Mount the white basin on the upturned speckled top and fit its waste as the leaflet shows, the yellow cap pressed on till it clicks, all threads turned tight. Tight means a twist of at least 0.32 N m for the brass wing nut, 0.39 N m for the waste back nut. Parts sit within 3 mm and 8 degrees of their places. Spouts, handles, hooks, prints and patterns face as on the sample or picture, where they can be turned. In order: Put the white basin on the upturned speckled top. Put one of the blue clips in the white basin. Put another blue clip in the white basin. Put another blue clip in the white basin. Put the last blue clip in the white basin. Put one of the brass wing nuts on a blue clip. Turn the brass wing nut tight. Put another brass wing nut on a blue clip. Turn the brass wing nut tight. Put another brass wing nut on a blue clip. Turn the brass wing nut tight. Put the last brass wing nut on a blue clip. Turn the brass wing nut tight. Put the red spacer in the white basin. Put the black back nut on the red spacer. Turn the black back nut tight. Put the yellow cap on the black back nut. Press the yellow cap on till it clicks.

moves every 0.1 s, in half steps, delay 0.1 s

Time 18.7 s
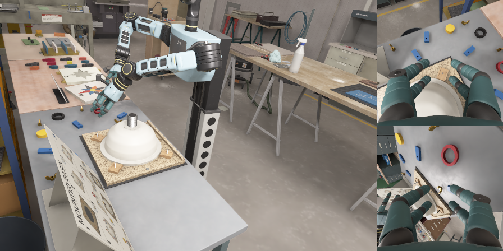C530 R421645577495573432525567569035t519474631i519526631m481526631r481474631e421576686 L424631496439579491486500599038t518527631i519473631m481473631r481527630e527560483

R540532472522434575500e472492418
R540532472524432572500e476500417
R540534472526432572500
R538534472529430569500
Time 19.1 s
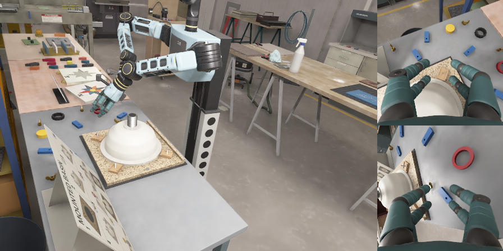C530 R427651572487577438469557577035t519474631i519526631m481526631r481474631e417576673 L424631496439579491486500599038t518527631i519473631m481473631r481527630e527560483

R537534474531430567500
R534532477529434561500e495492404
R530530480527440553500e500498416
R523526486523452542500e503496429
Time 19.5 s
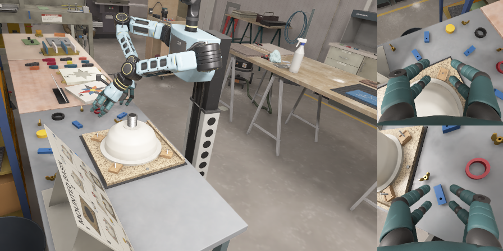C530 R433657568480581445425524562035t519474631i519526631m481526631r481474631e414574657 L424631496439579491486500599038t518527631i519473631m481473631r481527630e527560483

R518520491518464531500
R512512497511478518500
hold
hold
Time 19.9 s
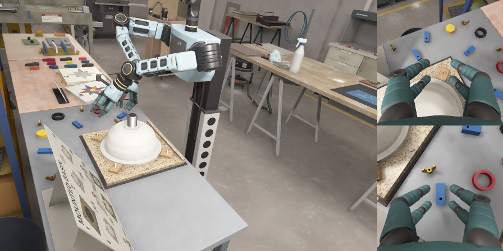C530 R436661565476583449410501544035t519474631i519526631m481526631r481474631e415573647 L424631496439579491486500599038t518527631i519473631m481473631r481527630e527560483

hold
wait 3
R503498503 L501498504
hold
hold
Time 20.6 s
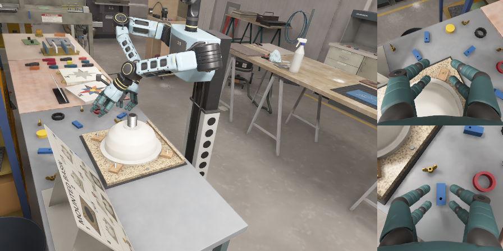C530 R436661565476583449409500542035t519474631i519526631m481526631r481474631e415573647 L424631496439579491486500599038t518527631i519473631m481473631r481527630e527560483

hold
R497506497
R491514490
R490520484
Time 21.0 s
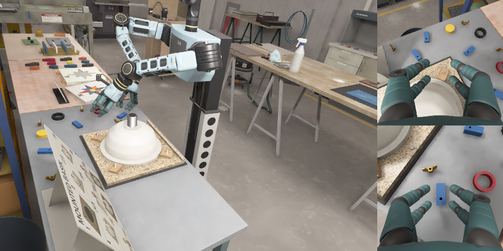C530 R436661565476583449409500543035t519474631i519526631m481526631r481474631e415573647 L424631496439579491486500599038t518527631i519473631m481473631r481527630e527560483

R490522484
R493526487
R495530495
R500526500
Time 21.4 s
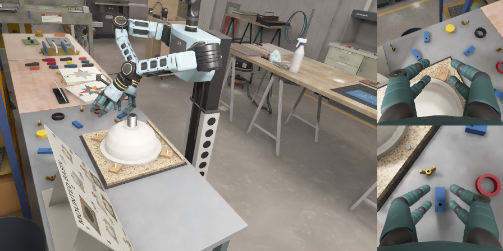C530 R434665562476583449409500542035t519474631i519526631m481526631r481474631e415576644 L424631496439579491486500599038t518527631i519473631m481473631r481527630e527560483

R500520502
hold
hold
hold
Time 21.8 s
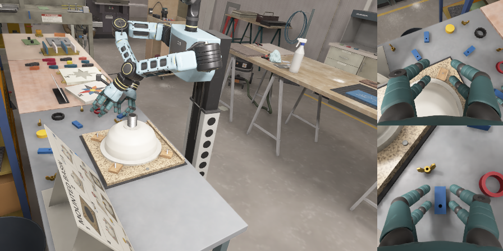C530 R434669562476583449409500542035t519474631i519526631m481526631r481474631e415579643 L424631496439579491486500599038t518527631i519473631m481473631r481527630e527560483

hold
R499500504500500498500t500505500i500495500m500495500r500505500
R499502504
Rt500505500
Rt500505500i500495500m500495500r500505500
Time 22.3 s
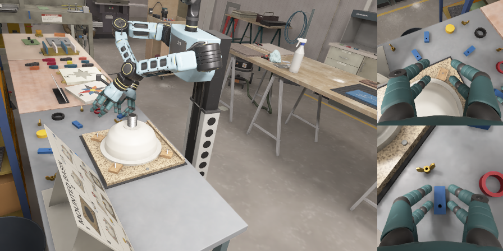C530 R434669562477583449409500543028t519478631i519522631m481522631r481478631e415579644 L424631496439579491486500599038t518527631i519473631m481473631r481527630e527560483

Rt500504500i500496500m500495500r500505500
Rt500501500i500499500m500498500r500501500
Rt500508497i500488496m500487496r500512496
R502498500t500515494i500477490m500475490r500523490
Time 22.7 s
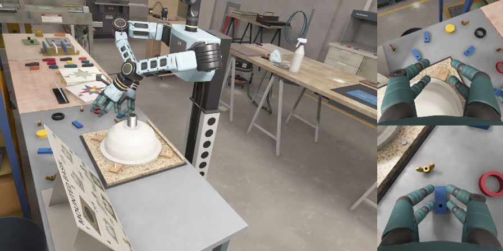C530 R434669562477583449409500542021t519482631i519518631m481520631r481481631e415579644 L424631496439579491486500599038t518527631i519473631m481473631r481527630e527560483

R504484499t500520491i500471485m500469485r500530485
R509464494t500512494i500481490m500473487r500526487
R525444477500496500500t500490504i500513506m500499501r500500501
R543436458500492500500i500514506e512452458
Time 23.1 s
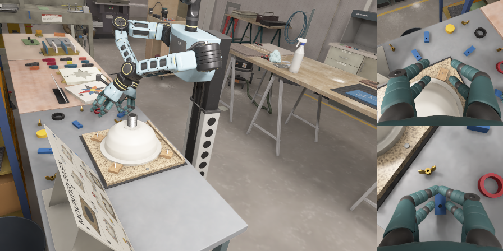C530 R435666562477583449409501542000t519493627i519504625m481517631r481483630e415578644 L424631496439579491486500599038t518527631i519473631m481473631r481527630e527560483

R563434437500488500500
R578442423500484500500
R586450415500484500500r500503500
R592460412500484500500i500501500m500497499
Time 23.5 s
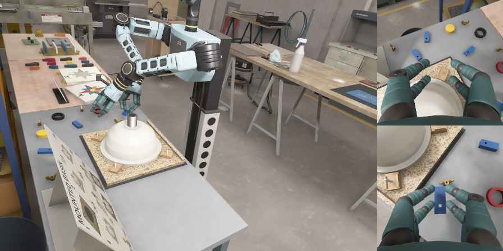C530 R445656551480583448407500536018t519483631i519517631m481519632r481481632e417571635 L424631496439579491486500599038t518527631i519473631m481473631r481527630e527560483

R591470410500484500500r500504499e547496406
R592478412498484500500m500496499e552500409
R585490419498484500500r500504498
R575500428498486500500m500496498r500505498
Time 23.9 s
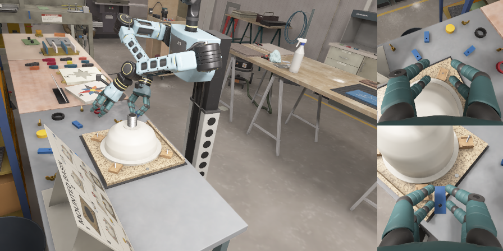C530 R459651536484583447404500528018t519483631i519517631m481519632r481481632e425570620 L424631496439579491486500599038t518527631i519473631m481473631r481527630e527560483

R557512447498488500500m500495498
R540516463
R522514480498494500500
Rr500505498
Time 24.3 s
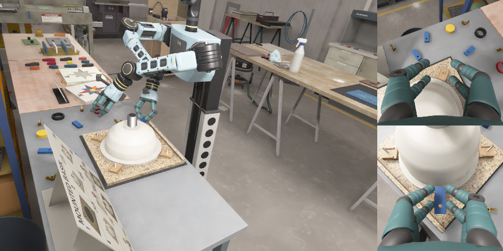C530 R468653526487583446402499522018t519483631i519517631m481518631r481482631e431572610 L424631496439579491486500599038t518527631i519473631m481473631r481527630e527560483

Rm500494498r500506498
hold
hold
R499502504492500500500
R498506507484502502500m500493498r500507498
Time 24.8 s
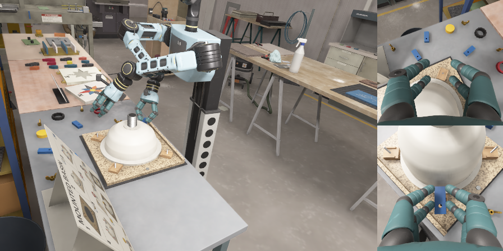C530 R469654526488583445402500521018t519483631i519517631m481518631r481482631e432573608 L424631496439579491486500599038t518527631i519473631m481473631r481527630e527560483

R498510511478502503500
R498510511478502503500
R500510508484500502500
R501510506490500500500m500492498r500508498
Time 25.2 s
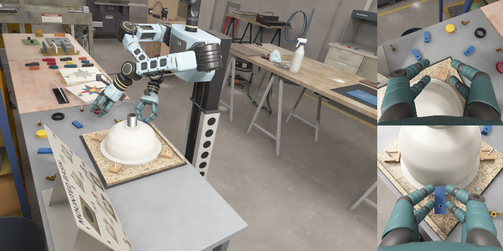C530 R469655526486576437402500522018t519483631i519517631m481518631r481482631e431576610 L424631496439579491486500599038t518527631i519473631m481473631r481527630e527560483

R501512504
R501514504
R500516502
R500518502
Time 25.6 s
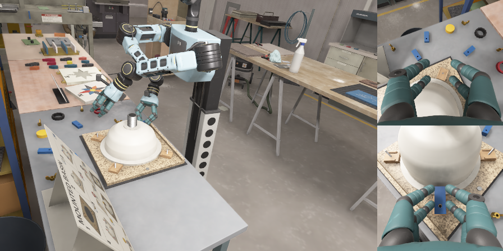C530 R469657527486574435402501522018t519483631i519517631m481518631r481482631e430579611 L424631496439579491486500599038t518527631i519473631m481473631r481527630e527560483

R500518502m500491497r500509497e505508495
R503518503
R503516503
R501512504
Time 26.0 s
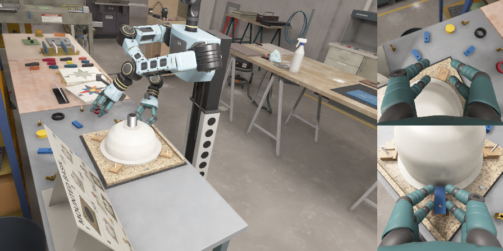C530 R469660526486574435402501521018t519483631i519517631m481518631r481482631e430581610 L424631496439579491486500599038t518527631i519473631m481473631r481527630e527560483

hold
Rm500491497r500510497
Rm500491497
hold
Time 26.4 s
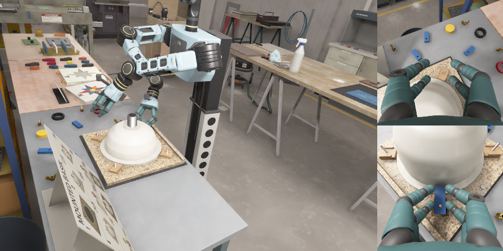C530 R469661526486574434402500521018t519483631i519517631m481518631r481482631e431581610 L424631496439579491486500599038t518527631i519473631m481473631r481527630e527560483

Rm500490497
Rr500511496
Rt500488500i500512500m500504499r500498498 L505492495500496500500
R501506504t500487500i500514500m500508499r500494498 L514484480500492500500
Ri500512500m500510499r500492498 L524472457500486500500
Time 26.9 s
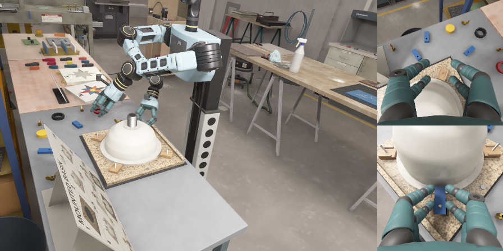C530 R469661526486574434402500521022t519481631i519519631m481518631r481481631e431581610 L424631496439579491485500599038t518527631i519473631m481473631r481527630e527560483

Rt500495500m500510500r500491499 L536462436502480500500
Rm500508501r500492501 L544454417502474500500
L551452405500472500500
L552456401500472498500
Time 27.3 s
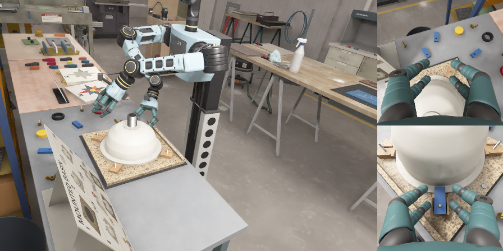C530 R469662527486574435402501521044t519470631i519530631m481528630r481472630e431582610 L429626486440579486476499597038t518527631i519473631m481473631r481527630e535561482

L550460403498476499500
R500486502 L545468415498480499500
R499462504 L538476429498484499500
R490440519502498501500 L527484450498488500500
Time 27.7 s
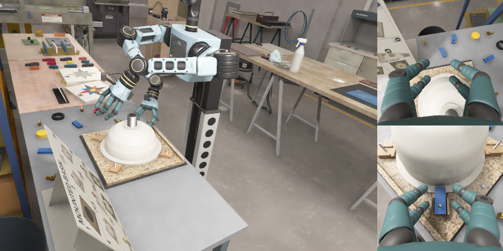C530 R469662527486574435402501521045t519470631i519530631m481531631r481470631e430582610 L437619470443579478462499593038t518527631i519473631m481473631r481527630e545565482

R474426544507496502500 L516490473
R454430571513494503500
R439446595515492502500e460416582
R430466610517492504500
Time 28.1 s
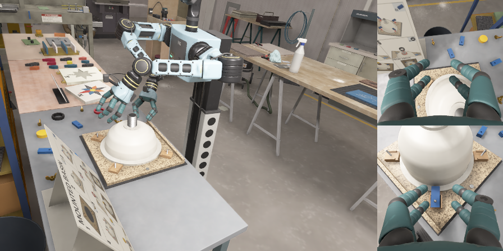C530 R465651532486576437402499520045t519470631i519530631m481531631r481470631e426573616 L440618463444579475458499591038t518527631i519473631m481473631r481527630e548567482

R426484617519490503500
R424494619521490503500
R425500621521490503500e483444605
R425504623521490503500e493444605
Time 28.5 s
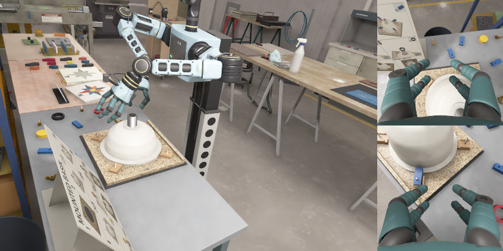C530 R453647550488582444401496514045t519470631i519531631m481531631r481470631e420561632 L440617463444579474458500591038t518527631i519473631m481473631r481527630e548567482

R425508623521490503500e496458608
R425510623521490503500e493484621
R425510623521488503500e494512635
R427512623521488503500e498532645
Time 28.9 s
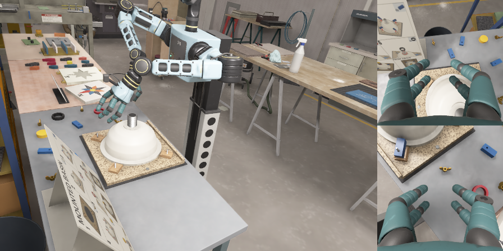C530 R441648570490587452401493508045t519470631i519531631m481531631r481470631e419555651 L440617463444579474458499591038t518527631i519473631m481473631r481527630e548568482

R427512623521486501500e510546644
R429512622523486501500e521556643
R431514624523484501500e532566640
R432514626525484500500e542572630 Le496502499
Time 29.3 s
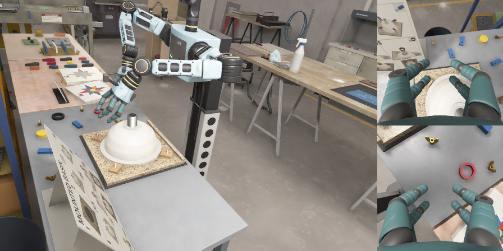C530 R428650589492592462400491499045t519470631i519531631m481531631r481470631e420561675 L440617463444579474458499591038t518527631i519473631m481473631r481527630e548568482

R432512626525484500500e551570615
R432510626525482502500e554564596
R434508625527482500500e555554581
R434508625527480500500e551536564
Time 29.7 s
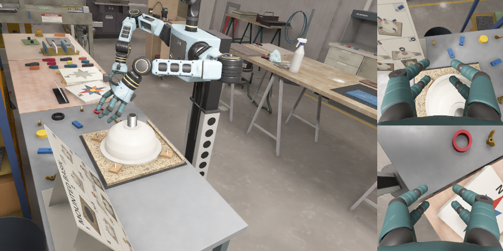C530 R417652609495596473401491489045t519470631i519531631m481531631r481470631e428572696 L440617463444579474458500591038t518527631i519473631m481473631r481527630e548568482

R438508624529480499500e543522549
R440508618529478499500
R446510608528480497500
R453514594526482498500
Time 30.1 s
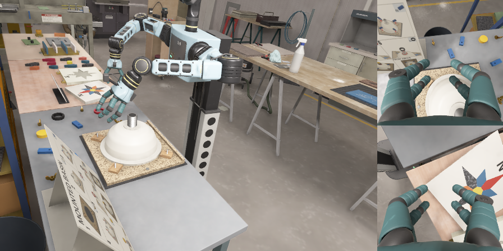C530 R407653629497599486403494477045t519470631i519531631m481531631r481470631e436577705 L440617463444579474458500591038t518527631i519473631m481473631r481527630e548568482

R463516575522484497500
R474516552516488498500
R485510530
hold
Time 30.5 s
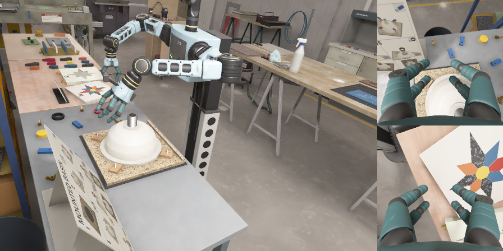C530 R400655642500600498406499467045t519470631i519531631m481531631r481470631e437578707 L440617463444579474458500591038t518527631i519473631m481473631r481527630e548568482

hold
hold
hold
B502502503
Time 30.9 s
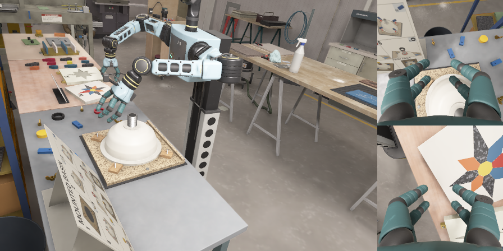C530 R399656644500600500406500466045t519470631i519531631m481531631r481470631e437578707 L440617463444579474458500591038t518527631i519473631m481473631r481527630e548568482

B506509514
B513519528
B520529542
B526538554
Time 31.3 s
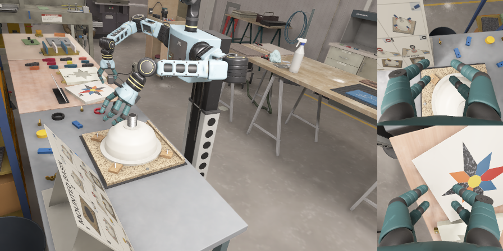C530 R396656632500600499408500461045t519470631i519531631m481531631r481470631e432578698 L448616454445578470453500588038t518527631i519473631m481473631r481527630e552568479

B529545563
B532549569
B532550572
B532550572
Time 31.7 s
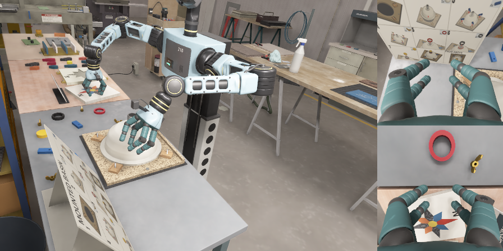C530 R392656581500600500418500443045t519470631i519531631m481531631r481470631e415578658 L477618416452579461436500577038t518527631i519473631m481473631r481527630e573568464

B530547568
B528542561
B523535551
B518527538
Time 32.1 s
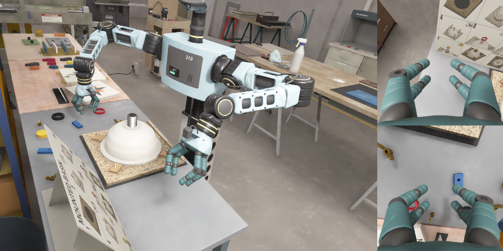C530 R398656532500600500430500428045t519470631i519531631m481531631r481470631e406579611 L514618387460579452423499563038t518527631i519473631m481473631r481527630e600569453

B511517524
B505507510
hold
L496496507500500498500
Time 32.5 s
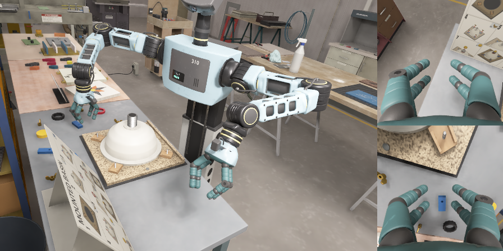C530 R403656518500600500435500424045t519470631i519531631m481531631r481470631e405579592 L527618380463579450419499558038t518527631i519473631m481473631r481527630e611568450

hold
hold
hold
hold
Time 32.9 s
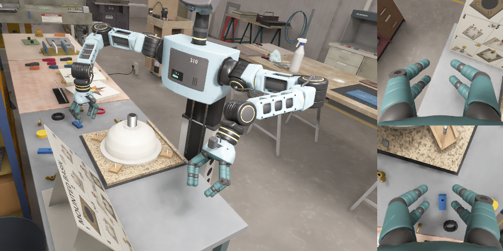C530 R402656518500600500435500424045t519470631i519531631m481531631r481470631e405578592 L526617381464579450419500558038t518527631i519473631m481473631r481527630e610568450

hold
hold
hold
hold
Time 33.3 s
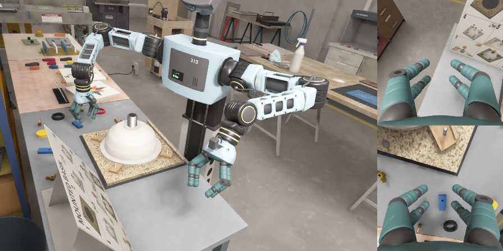C530 R402656518500600500435500424045t519470631i519531631m481531631r481470631e405578592 L526617381464579450419500558038t518527631i519473631m481473631r481527630e611568450

hold
R486502512502500500500t500505500i500495500m500495500r500505500
R469504524504498499500
R446512540t500501500i500499500m500499500r500501500
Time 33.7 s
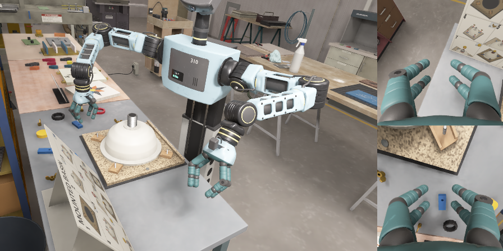C530 R401656519500600500435500424041t519472631i519529631m481529631r481471631e405579592 L526618381464579450419500558038t518527631i519473631m481473631r481527630e610568450

R434518549t500508498i500487497m500488497r500512497
R432526552t500501500i500498500m500499500r500501500
R438530548498500500500t500508498i500488497m500489497r500511497
R451530537497500503500t500497501i500504501m500503501r500496501
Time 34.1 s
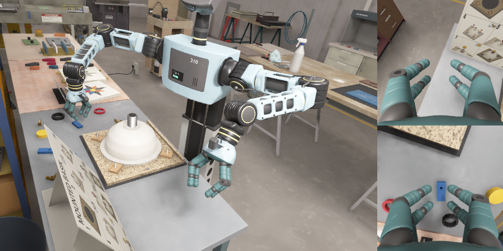C530 R391659526501600501435502424029t519477630i519522630m481523630r481478630e407580596 L526617381464579450419500559038t518527631i519473631m481473631r481527630e611568450

R465526527
R480518517t500496501
Rr500497501
R499502504500500500500
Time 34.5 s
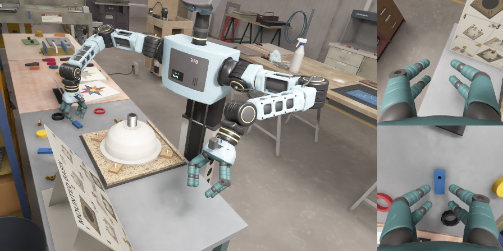C530 R385664530500600500435500424034t519475631i519525631m481524631r481475631e408581599 L526617381464579450419500558038t518527631i519473631m481473631r481527630e611568450

R500500502
hold
hold
R509506496
R518512489
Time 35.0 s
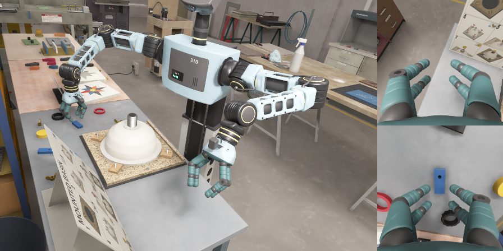C530 R385664531500600500435500424035t519475631i519525631m481525631r481474631e408581599 L526617381464579450419500558038t518527631i519473631m481473631r481527630e610568450

R523518484
R523520484
R518524487
R511528495
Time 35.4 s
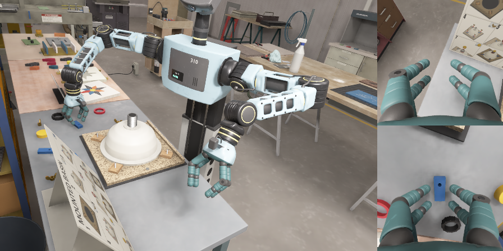C530 R388667528500600500435500424035t519475631i519525631m481525631r481474631e407581596 L526617381464579450419500558038t518527631i519473631m481473631r481527630e610568450

R506526499
R502520501
R500510502500502500500
R500504502
